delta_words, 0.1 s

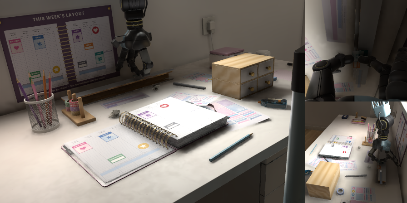R -77 305 1103, -1 100 2, -57 -2 82, 9, tips 0 -17 158, 30 121 161, 0 15 160, -30 124 157. Base. Camera 361, -3 36 93, 100 9 0

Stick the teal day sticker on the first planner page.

R right 7 up 3 near 16 close 1t500500500i500504496m500500500r500500500
